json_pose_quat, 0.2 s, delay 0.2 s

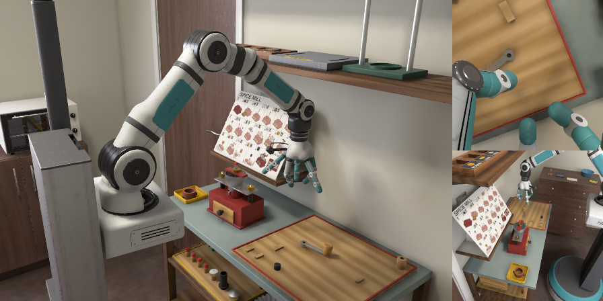R 651 51 244, 0 -1 -100, 96 27 0, 43, tips 0 -30 146, 112 -36 130, 17 24 146, -17 24 146, -112 -37 129. Camera -193 -948 818, 46 82 -34, 87 -49 0
{"arm": {"position": [0.651, 0.051, 0.244], "rotation": [0.003, 0.604, 0.797, -0.001], "gripper": 0.043, "thumb": [0.000, -0.030, 0.146], "index": [0.112, -0.036, 0.130], "middle": [0.017, 0.024, 0.146], "ring": [-0.017, 0.024, 0.146], "little": [-0.112, -0.037, 0.129]}}

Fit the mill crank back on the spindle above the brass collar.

{"arm": {"position": [0.670, -0.020, 0.178], "rotation": [0.004, 0.594, 0.805, -0.001], "thumb": [0.000, -0.029, 0.146], "middle": [0.018, 0.023, 0.147], "little": [-0.113, -0.036, 0.129]}}
